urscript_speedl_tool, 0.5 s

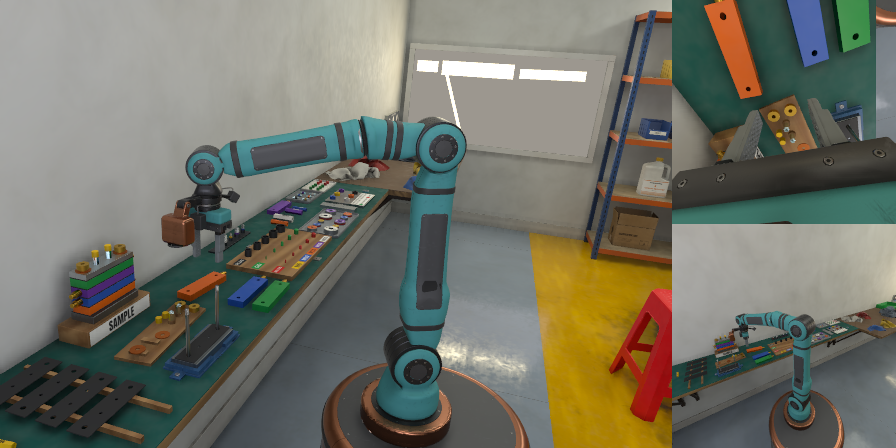R -285 504 1188, 0 100 -1, 92 0 -40, 56. Base. Camera 1442, 2 32 95, 100 -6 0

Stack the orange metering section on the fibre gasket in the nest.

speedl(in_tool([0.093, -0.101, 0.115, 0.00, 0.00, 0.04]), a=5)
rq_move(125)
set_base([0.000, 0.000, 0.000])
